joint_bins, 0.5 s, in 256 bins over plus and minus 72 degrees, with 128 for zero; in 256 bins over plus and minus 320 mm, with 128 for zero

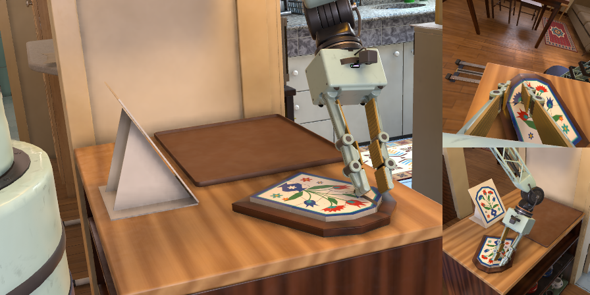R joints -42 65 84 -27 63 -32, 667 386 54, -7 -60 -79, -99 -2 10, 32. Torso joints 180. Camera 151 -516 439, 26 92 -29, 95 -29 -7

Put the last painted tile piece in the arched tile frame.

128 127 128 128 128 128 68 128
